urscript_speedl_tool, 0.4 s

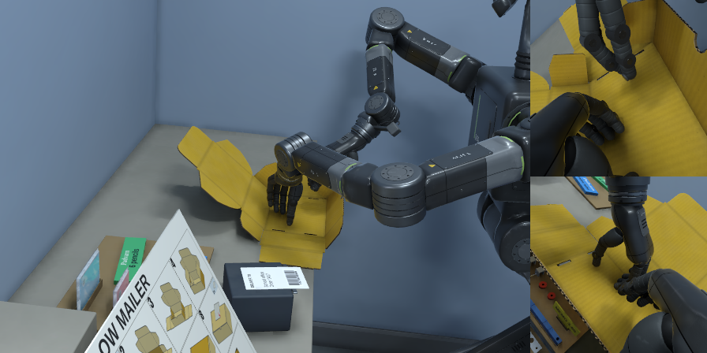R 226 606 1502, -4 99 -11, -95 -7 -30, 96, tips 15 -8 124, 21 103 125, 4 102 125, -13 103 122, -28 102 104. L 112 664 1437, 0 100 -3, 6 -3 -100, 47, tips 15 -16 124, 21 -79 125, 4 -78 125, -12 -78 122, -28 -80 109. Base. Camera 1502, 3 37 93, 100 -8 0

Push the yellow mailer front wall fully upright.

speedl(in_tool([0.000, 0.020, 0.123, 0.30, 0.08, 0.18]), a=5) # right
rq_move(0) # right
set_thumb([0.000, 0.000, 0.000]) # right
set_index([0.000, 0.000, 0.000]) # right
set_middle([0.000, 0.000, 0.000]) # right
set_ring([0.000, 0.000, 0.000]) # right
set_little([0.001, -0.002, 0.002]) # right
speedl(in_tool([-0.014, 0.120, -0.076, 0.30, -0.10, -0.51]), a=5) # left
rq_move(116) # left
set_thumb([-0.001, 0.004, -0.001]) # left
set_index([-0.001, 0.003, -0.002]) # left
set_middle([0.001, -0.005, 0.000]) # left
set_ring([0.000, -0.005, 0.000]) # left
set_little([0.000, -0.005, 0.000]) # left
set_base([0.000, 0.000, 0.000])
